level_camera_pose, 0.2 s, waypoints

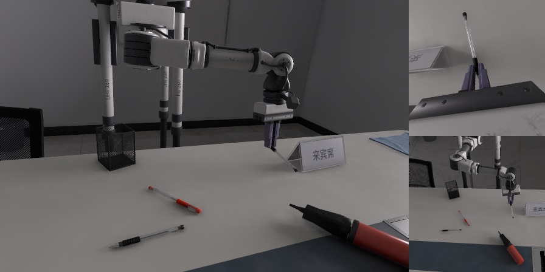R 217 285 717, 5 100 -8, -87 0 -50, 9. Camera 372, 3 36 93, 100 -8 0
R554571429505600492413500450009

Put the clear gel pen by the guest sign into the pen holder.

R546566429500600499407500464001
